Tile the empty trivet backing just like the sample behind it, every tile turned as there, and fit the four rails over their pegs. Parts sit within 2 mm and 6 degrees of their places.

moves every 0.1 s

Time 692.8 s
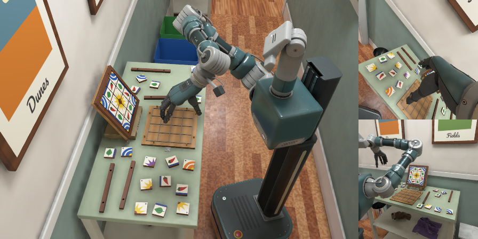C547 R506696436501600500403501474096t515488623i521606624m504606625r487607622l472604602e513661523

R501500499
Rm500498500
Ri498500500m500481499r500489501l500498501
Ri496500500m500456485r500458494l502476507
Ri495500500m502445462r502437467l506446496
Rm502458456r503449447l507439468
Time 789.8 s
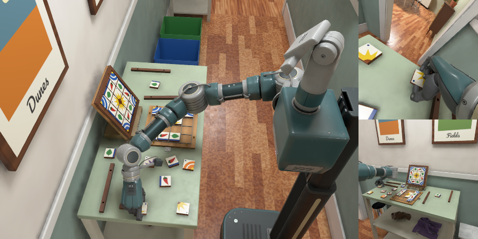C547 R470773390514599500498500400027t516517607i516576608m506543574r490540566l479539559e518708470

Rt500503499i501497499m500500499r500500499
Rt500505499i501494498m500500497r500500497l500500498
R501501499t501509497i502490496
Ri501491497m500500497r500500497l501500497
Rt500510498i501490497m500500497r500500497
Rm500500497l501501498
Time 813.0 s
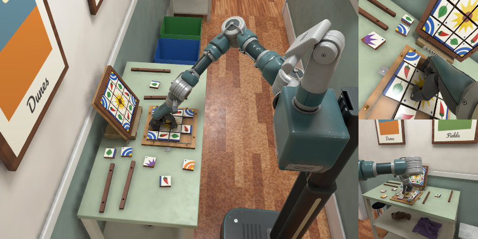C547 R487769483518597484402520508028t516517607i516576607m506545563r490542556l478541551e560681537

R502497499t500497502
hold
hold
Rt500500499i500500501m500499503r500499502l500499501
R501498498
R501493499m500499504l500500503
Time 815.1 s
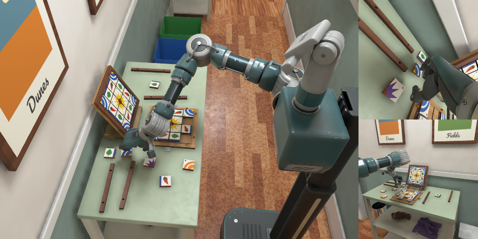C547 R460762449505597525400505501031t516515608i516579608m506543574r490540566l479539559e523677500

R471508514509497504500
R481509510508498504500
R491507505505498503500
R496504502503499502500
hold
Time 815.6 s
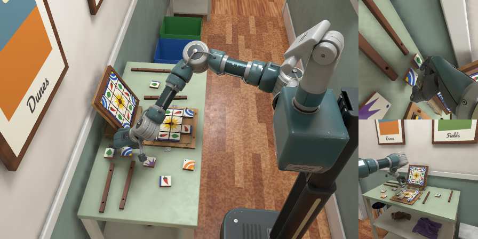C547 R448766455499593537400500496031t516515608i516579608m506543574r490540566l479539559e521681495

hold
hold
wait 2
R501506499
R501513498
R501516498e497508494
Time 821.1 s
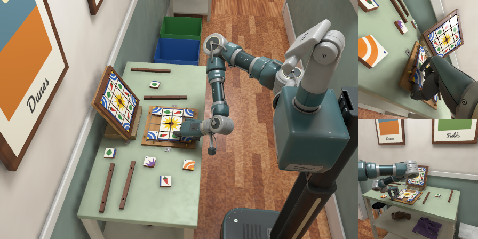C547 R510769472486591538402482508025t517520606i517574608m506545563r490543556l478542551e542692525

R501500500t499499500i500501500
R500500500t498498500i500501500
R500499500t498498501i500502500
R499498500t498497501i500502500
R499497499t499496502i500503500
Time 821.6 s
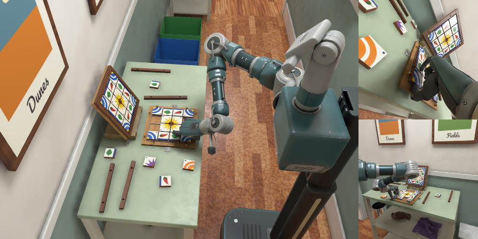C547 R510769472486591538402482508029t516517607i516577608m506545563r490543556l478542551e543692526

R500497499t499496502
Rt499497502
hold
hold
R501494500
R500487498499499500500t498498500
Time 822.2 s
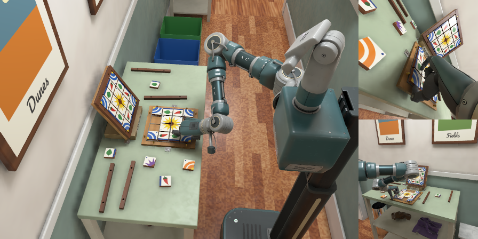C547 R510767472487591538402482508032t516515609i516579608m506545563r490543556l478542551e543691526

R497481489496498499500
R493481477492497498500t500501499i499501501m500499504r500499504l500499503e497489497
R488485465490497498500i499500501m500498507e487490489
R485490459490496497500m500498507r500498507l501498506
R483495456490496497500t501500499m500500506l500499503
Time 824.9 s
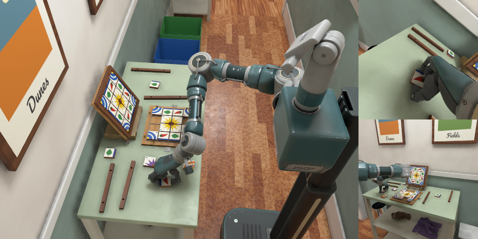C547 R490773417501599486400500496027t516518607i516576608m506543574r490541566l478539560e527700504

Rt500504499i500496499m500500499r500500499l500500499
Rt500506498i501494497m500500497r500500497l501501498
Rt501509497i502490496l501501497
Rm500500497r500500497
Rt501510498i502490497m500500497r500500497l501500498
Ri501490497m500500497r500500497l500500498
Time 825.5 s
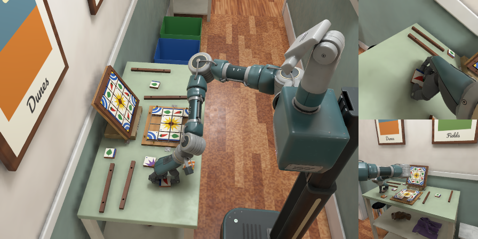C547 R490774417501599486400500496024t517520606i517574607m506543570r490541562l479540556e527700504

Rm500500497r500500497l500500498
R501495499m500500497r500500497l500500498
R501490500
R500482504500501500500m500500497r500501497l500501498e501486507
R499477511
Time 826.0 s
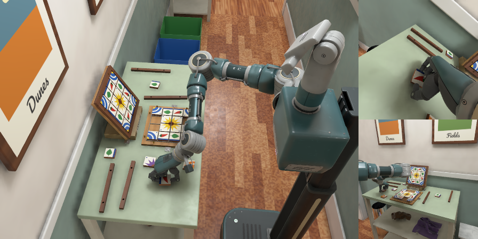C547 R490770418501599486400500497024t516520607i516574607m506543566r490541559l479540553e527698505

R497477525500502500500
R494481539m500501498r499501499l500501499
R493486548501502500500e527484537
R492490550e529483535
R492494549500502500500m500501500r500501499l500501499e531488532
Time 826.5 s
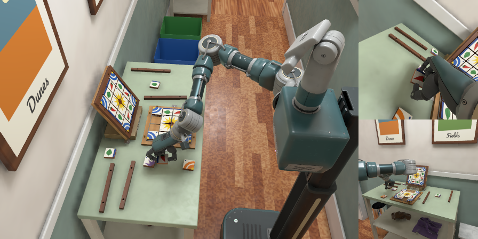C547 R487761438500599486400500500024t516520607i516574607m506544563r490542557l478541552e537689521

R492495549500502500500e533492530
R492497549e533494527
R492498549501502500500e531494523
R492500549e530495520
R492501550500502500500e529493518
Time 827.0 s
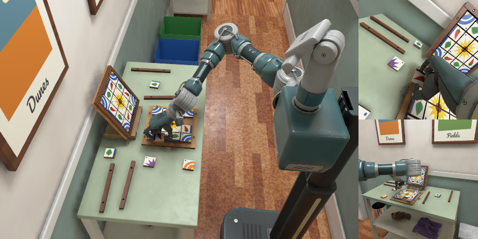C547 R482760464500599486400500503025t516520607i516574607m506545563r490543556l478542551e554686534

R492502550500502500500
R492503549500502500500
R493505546500502500500
R493506542500502501500
R495507533501502501500
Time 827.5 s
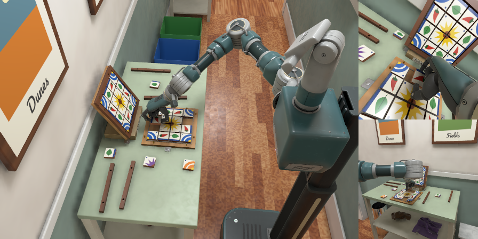C547 R477762489499599486400500506025t516520607i516574607m506545563r490543556l478542551e566685540

R497507523501502500500
R499505511
R500503504
hold
R501501499
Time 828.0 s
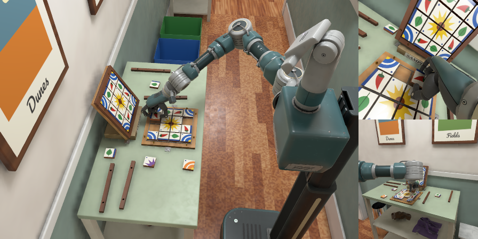C547 R476765496499599486400500508025t516520607i516574607m506545563r490543556l478542551e567685541

hold
hold
hold
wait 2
R501503499502500495500
R501507499505500489500e481492493
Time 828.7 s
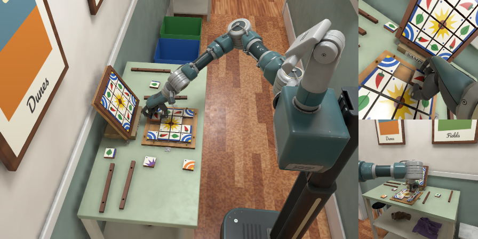C547 R476766496501599487400503508025t516520607i516574607m506545563r490543556l478542551e566685540

R501509499505499487500
R501509500503499488500
R502506500501500492500
R501502499500500496500
R500500496498500499500
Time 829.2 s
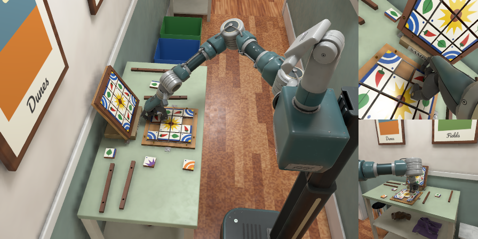C547 R477769496518598491402519508025t517520607i516574607m506545563r490543556l478542551e558683537

R499500495496501500500
R498500498494501500500
R497500500494501500500t500508498i501493499
Rt500503499i500498499
R501500500499500500500t500499500i500501500
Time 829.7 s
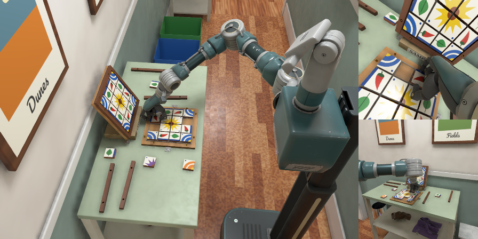C547 R476769496518597484402520508025t516519607i516574607m506545563r490543556l478542551e559684537

R502500499i500502500
R502499499t499498501i500502500
R503498499t499498501i499503500
R503496499t499497502i499503501
hold
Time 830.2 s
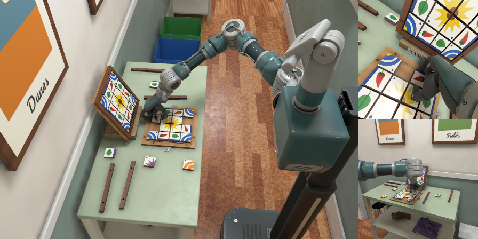C547 R476769496518597483402520507030t516517608i516578607m506545563r490543556l478542551e560684537

Rt500499500m500499503r500499502l500499501
Rm500499507r500497503l501498505
Rt500499499m500498507r500498506l500499503
R501498499m500499507r500499504l501498505
R501493499i500501501m500500505l500500503
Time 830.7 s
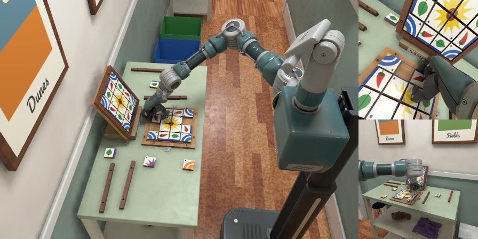C547 R477768496519597483402520507031t516515608i516578608m506543572r490540561l478540556e560684538

R502487496r500500502l500500502
R506484486502500501500r500500502l500500502
R510483473504500502500r500500502
R514486459505499503500r500500502e491493495
R516490449505499503500r500500502l501500501e485494492
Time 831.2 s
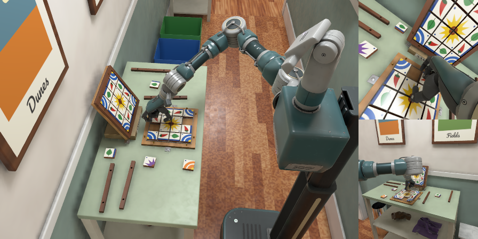C547 R480761487516598487402517508032t515515608i516579609m506544574r490540564l478540558e559681537

R515494445505499502500r500500502e477497487
R512496444505499502500l501499501e471499483
R506496443504499502500e465499477
R501497443504499502500e460500469
R490499447505499502500e458500463
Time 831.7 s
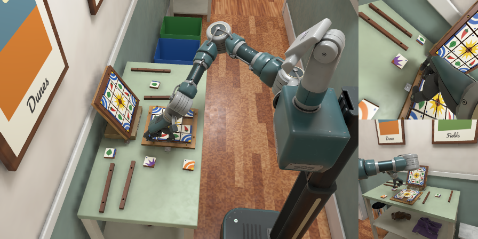C547 R484759458512599496401513507032t515515608i516579609m506544574r490540566l479539560e543680526

R478499452505499502500e460501460
R464500464505499503500e465502460
R454503478505499503500e472504464
R448504492504499503500e478504468
R447505501504499503500e483505473
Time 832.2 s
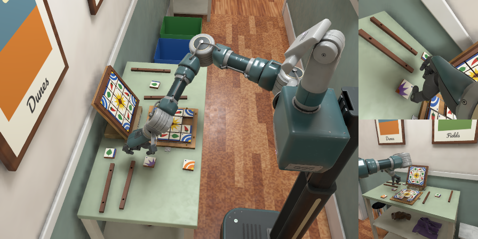C547 R462761443508600505400508506032t515515608i516579609m506544574r490540566l479539560e526681506

R447505508504499503500
R448504512505500503500
R452507515505500503500
R456507516505499503500e490510477
R466508514504499503500
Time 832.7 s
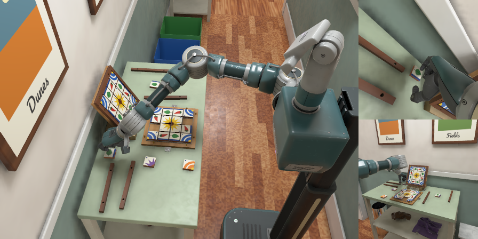C547 R436764449504599514400503506032t515515608i516579609m506544574r490540566l479539560e520686494

R476506510504499503500
R488505506503499503500
R495504503
hold
hold
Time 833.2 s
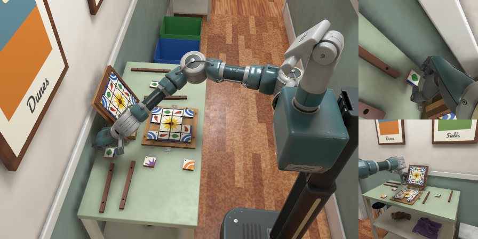C547 R431766452501599517400500505032t515515608i516579609m506544574r490540566l479539560e518688489

hold
R501499500
hold
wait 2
R501507499
R501514500
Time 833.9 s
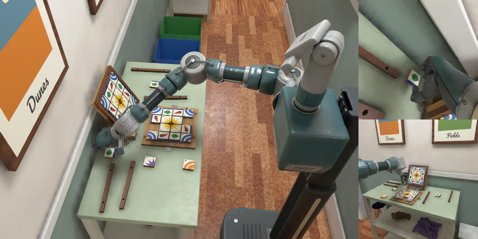C547 R431768452501599517400500505032t515515608i516579609m506544574r490540566l479539560e518689489

R501516500501501500500
R501512500t500503499i500497499
R501508499t501508499i501492499
R501504499t501509499i500494499
Rt501503499i501497499r500500499l500500499
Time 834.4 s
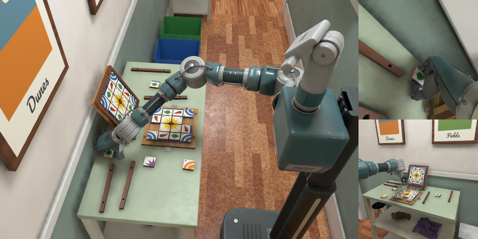C547 R431773452501598518400500506025t516519607i516575608m506544574r490540566l479539560e518693488

Rt501506498i501495497m500500497r500500497l500500498
Rt501509497i502490496l501500497
Ri501491497m500500497r500500497
Rt500510498i501490498m500500497r500500497l501501497
Ri501490497m500500497r500500497
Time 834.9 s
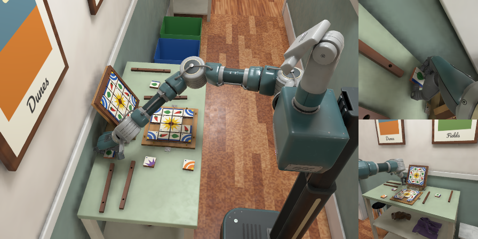C547 R431773452501598518400500506024t516520606i516574607m506544569r490540561l479540556e518693488

R501498499m500500497r500500497l500500498
R501494499m500500497r500500497l500500498
R502489499
R507482497m500500497r500501498l500501498
R515478495e503484511
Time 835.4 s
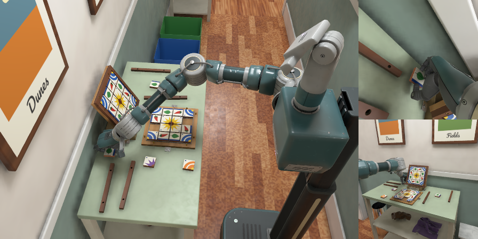C547 R433768452501598518400500506024t516520607i516574607m506544565r490540558l479540553e519690489

R530478491e506480518
R544483487m500501498r499501499l500501499e508481521
R552487487
R553490490
R554494494r500501499l500501499e512490522
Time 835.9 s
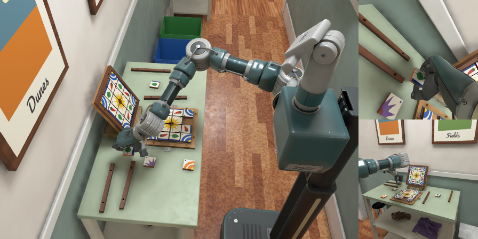C547 R456761447501598517400500506025t516520607i516574607m506545563r490541557l478541552e523682500

R555495497500501499500e511491519
R555496503e514494522
R554497509e517495526
R552499516e520497528
R550499521500501500500e523498529
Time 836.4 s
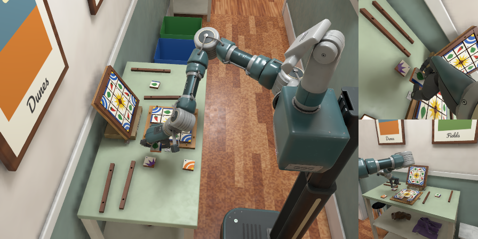C547 R483759452501599517400500507025t516520607i516574607m506545563r490542556l478542551e531678513

R547501528e529500533
R542501533
R537502538
R534503541
R529504544
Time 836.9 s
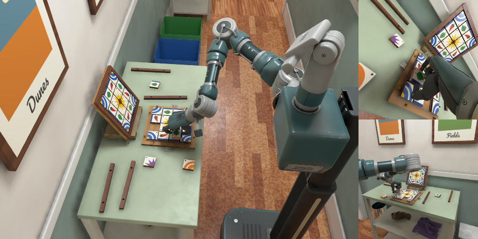C547 R503760471501599517400500507025t516520607i516574607m506545563r490542556l478542551e550679531

R525504545e562512534
R521505545e563509528
R518506542500501500500e559509522
R512506533
R508506524
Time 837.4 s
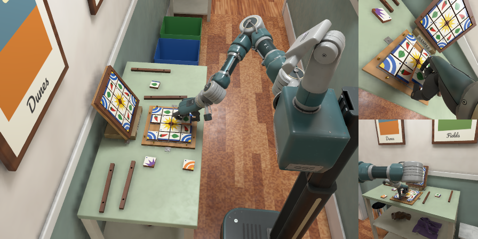C547 R511764492501599517400500508025t516520607i516574607m506545563r490542556l478542551e579684545

R504504513501500500500
R503503505
R501502500
hold
hold
R501499499
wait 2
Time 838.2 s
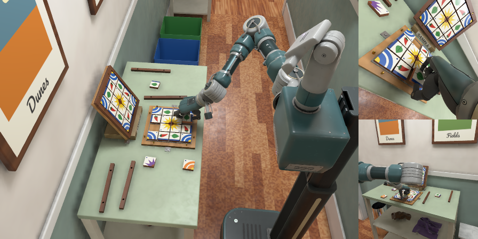C547 R512765495501598517400500508025t516520607i516574607m506545563r490542556l478542551e583685546

hold
R501503500502501505500
R501508500504501510500
R502510500504500512500
R501509500503500512500
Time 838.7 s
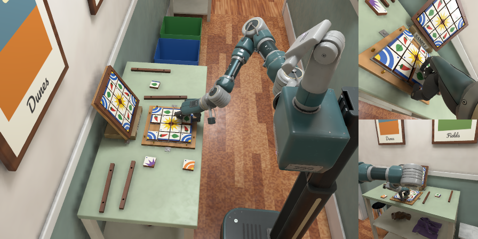C547 R512768496489597522401487508025t516520607i516574607m506545563r490542556l478542551e583687545

R500505499502500508500e504509500
R500502498e505507501
R501500497498500501500
R502500496496500501500
R504499497494499501500
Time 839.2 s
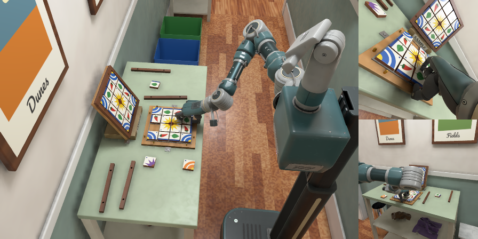C547 R512769495484597520402482508024t516520607i516574607m506545563r490542556l478542551e584689546

R505499499494499501500t501508498i501493498r500501500
R503499500t501503499i500497499
Rt500499500i500501500r500499500
R499500499t500498500i500501500r500499500
R499499499t499498500i500502500
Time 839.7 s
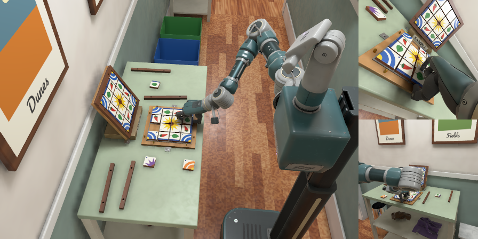C547 R512770495483597515402481509026t516519607i516576607m506545563r490542556l478542551e588689546

R499497499t498498500i500502500
R500496499t499496501i499503502
R500497499t500497501i499502501m500499505r500499502l500498503
Rt501498501m500499506r500499506l500499503
Rm500500506r500499505l501498506
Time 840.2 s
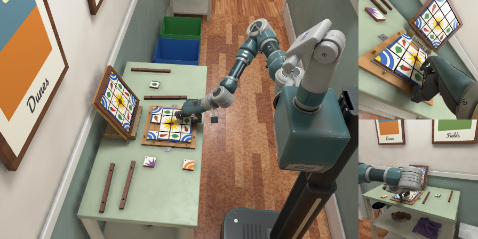C547 R512769495483597515402481509032t515515608i516579609m506544568r490540560l478541553e588689546

Rm500500506l500499503
R501498499m500500505r500500502l501498503
R501493499m500499504r500500502l501499503
R500487501500501500500m500500502r500500502
R495483509498507500500r500500502
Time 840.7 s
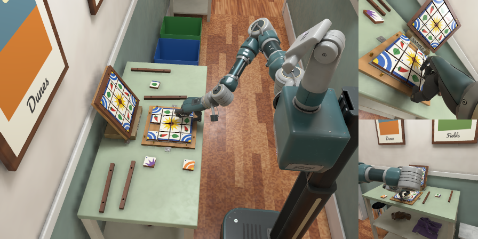C547 R512766495483597515402481509031t515515608i516579609m506543574r490540563l479539558e589688546

R489482517497514499500r500500502l500500501
R484486523497519499500r500500502
R482491526497520498500
R482495527497519499500
R483496527496519499500
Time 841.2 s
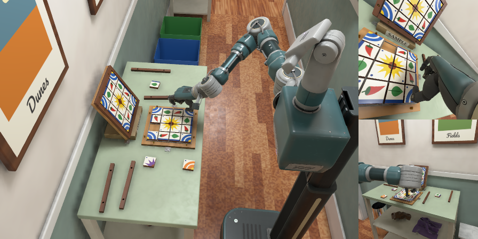C547 R503760508490599513411485542032t515515608i516579609m506544574r490540566l479539559e587687546

R483497527496519500500
R482498527497519500500
R482499527497519500500e483497497
R482499527497520500500
R482499527497520501500
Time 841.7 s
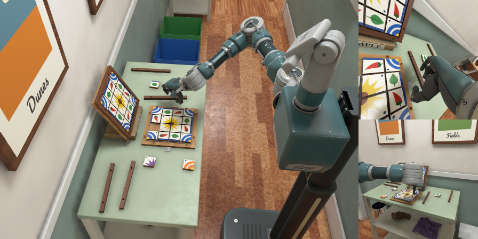C547 R493760523494599509431489572032t515515608i516579609m506544574r490540566l479539559e580686545

R483500527497519501500
R483500527497519501500
R483501527497519501500
R483502527497519502500
R483502527497519502500
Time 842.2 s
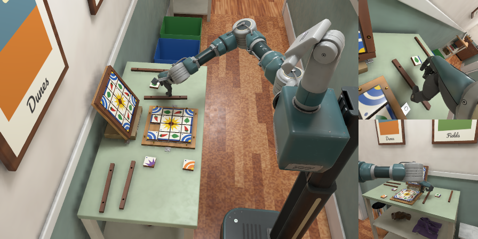C547 R484761537494600505459493591032t515515608i516579609m506544574r490540566l479539559e571686542

R483502527497519502500
R483503527497519503500e477502491
R484504526498519503500e476501490
R484505526498519503500
R485506524498519503500
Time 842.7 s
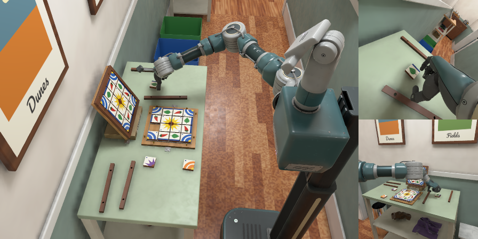C547 R474763552490600502493497600032t515515608i516579609m506544574r490540566l479539559e560687538

R486506522498519503500
R490507516498518503500
R494507510499516503500
R498505505500512502500
R500502501500507501500
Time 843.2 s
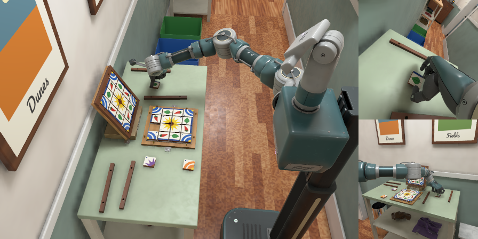C547 R470766558487599503521500598032t515515608i516579609m506544574r490540566l479539559e551691532

R501500500
hold
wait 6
R501498498
hold
hold
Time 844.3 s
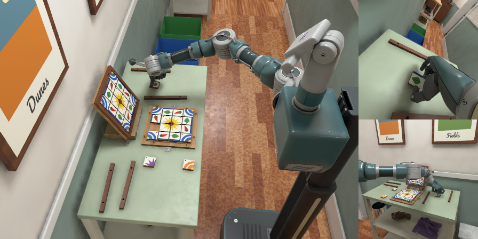C547 R470766558487599503521500598032t515515608i516579609m506544574r490540566l479539559e551691532

hold
R501506500
R501513500
R501516499500501500500
R500512499t501503499i501497499
R501507499t501508499i501492499
